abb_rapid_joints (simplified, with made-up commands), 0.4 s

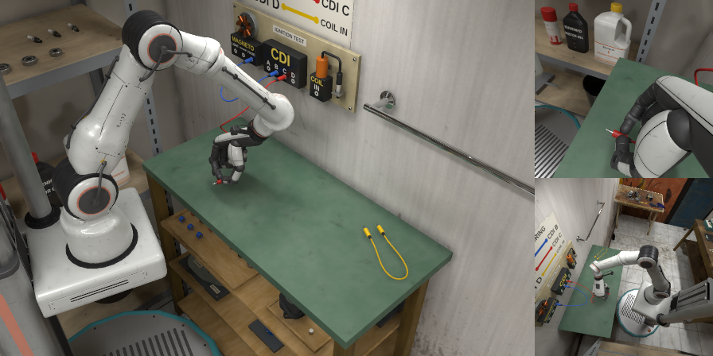R joints -9 30 109 9 81 -129, 426 156 61, -34 -19 -92, -24 96 -10, 0, tips 25 53 156, 26 77 157, 9 64 90, -15 61 80, -31 59 73. Torso joints 491. Base. Camera 67 -999 1049, 31 71 -63, 91 -41 -2
MoveAbsJ [-8.9,29.7,108.7,8.7,81.2,-129.1], v10, fine, tool0;
g_MoveTo 0.0;
Set_thumb [25.1,52.7,155.6];
Set_index [26.0,77.5,157.4];
Set_middle [9.4,63.6,89.6];
Set_ring [-14.6,60.8,80.3];
Set_little [-31.3,59.4,72.9];
Set_torso [490.6];
Set_base [0.0,0.0,0.0];

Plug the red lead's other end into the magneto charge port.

MoveAbsJ [-9.3,19.4,112.4,11.7,73.0,-95.9], v150, fine, tool0;
Set_thumb [28.6,80.2,139.2];
Set_index [32.0,51.8,139.9];
Set_middle [9.4,63.7,89.6];
Set_ring [-14.9,61.1,80.1];
Set_little [-30.3,59.1,73.3];
